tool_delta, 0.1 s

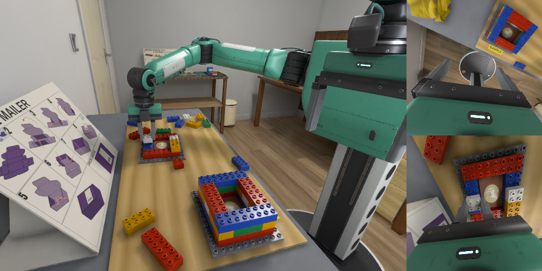R -197 325 678, 0 100 0, 98 0 21, 30. L 229 129 289, 0 100 0, -51 0 86, 110. Base. Camera 389, 1 42 91, 100 -3 0

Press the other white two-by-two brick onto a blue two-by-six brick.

R499500508500500500470 L500500500 B500500500
